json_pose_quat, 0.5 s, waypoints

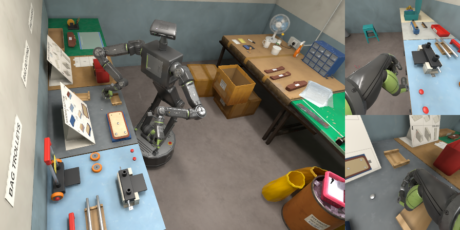R 374 -256 45, 46 5 -89, 10 -100 0, 3, tips 18 33 106, 19 58 108, 6 45 63, -10 41 56, -22 42 51. L 520 391 173, 55 -16 -82, -27 -96 1, 13, tips 18 -27 106, 17 -67 107, 6 -43 74, -10 -40 66, -21 -39 60. Base. Camera 1219 944 1332, -61 -38 -70, -64 76 15
{"right": {"position": [0.374, -0.256, 0.045], "rotation": [0.013, -0.971, -0.046, -0.235], "gripper": 0.003, "thumb": [0.018, 0.033, 0.106], "index": [0.019, 0.058, 0.108], "middle": [0.006, 0.045, 0.063], "ring": [-0.010, 0.041, 0.056], "little": [-0.022, 0.042, 0.051]}, "left": {"position": [0.520, 0.391, 0.173], "rotation": [0.045, 0.945, -0.126, 0.300], "gripper": 0.013, "thumb": [0.018, -0.027, 0.106], "index": [0.017, -0.067, 0.107], "middle": [0.006, -0.043, 0.074], "ring": [-0.010, -0.040, 0.066], "little": [-0.021, -0.039, 0.060]}, "base": [0.000, 0.000, 0.000]}

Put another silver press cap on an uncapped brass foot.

{"right": {"position": [0.418, -0.153, 0.066], "rotation": [0.051, -0.953, -0.186, -0.232], "gripper": 0.000, "thumb": [0.018, 0.039, 0.103], "index": [0.020, 0.050, 0.104], "middle": [0.006, 0.044, 0.063], "ring": [-0.010, 0.042, 0.056]}, "left": {"position": [0.519, 0.391, 0.173], "gripper": 0.014, "middle": [0.006, -0.043, 0.075]}}
